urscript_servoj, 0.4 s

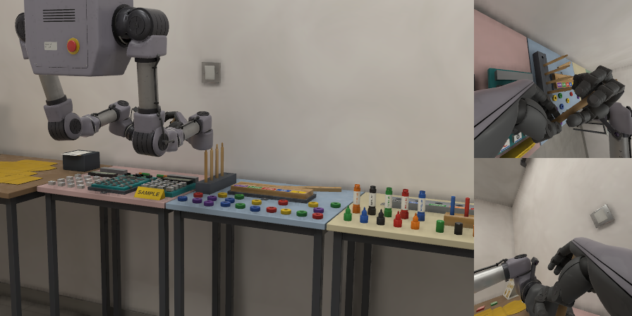R joints 0 -2 101 95 -68 -38, 438 13 245, -8 96 -26, 71 24 67, 30, tips 15 24 124, 23 70 125, 5 69 126, -11 40 66, -27 37 60. L joints 9 -6 92 63 -96 38, 415 -4 181, -56 -83 -3, -69 44 57, 6, tips 14 -35 124, 21 -55 126, 5 -56 125, -11 -40 64, -27 -38 57. Torso joints 531. Base. Camera -1507 -1339 526, 87 46 -17, 47 -88 1
servoj([0.0002, -0.0418, 1.7543, 1.6641, -1.1796, -0.6565]) # right
rq_move(174) # right
set_thumb([0.015, 0.024, 0.124]) # right
set_index([0.023, 0.070, 0.125]) # right
set_middle([0.005, 0.069, 0.126]) # right
set_ring([-0.011, 0.040, 0.066]) # right
set_little([-0.027, 0.037, 0.060]) # right
servoj([0.1575, -0.1034, 1.6135, 1.0986, -1.6753, 0.6633]) # left
rq_move(240) # left
set_thumb([0.014, -0.035, 0.124]) # left
set_index([0.021, -0.055, 0.126]) # left
set_middle([0.005, -0.056, 0.125]) # left
set_ring([-0.011, -0.040, 0.064]) # left
set_little([-0.027, -0.038, 0.057]) # left
set_torso([0.531])
set_base([0.000, 0.000, 0.0000])

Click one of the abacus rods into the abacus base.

servoj([0.0216, -0.0279, 1.7804, 1.6569, -1.1731, -0.6076]) # right
set_index([0.023, 0.069, 0.125]) # right
set_middle([0.005, 0.069, 0.125]) # right
set_ring([-0.012, 0.040, 0.065]) # right
servoj([0.1568, -0.1029, 1.6126, 1.0983, -1.6753, 0.6625]) # left
rq_move(255) # left
set_thumb([0.020, -0.074, 0.104]) # left
set_index([0.019, -0.036, 0.116]) # left
set_middle([0.005, -0.037, 0.114]) # left
set_ring([-0.011, -0.040, 0.059]) # left
set_little([-0.027, -0.038, 0.055]) # left
set_base([0.000, 0.000, 0.0005])
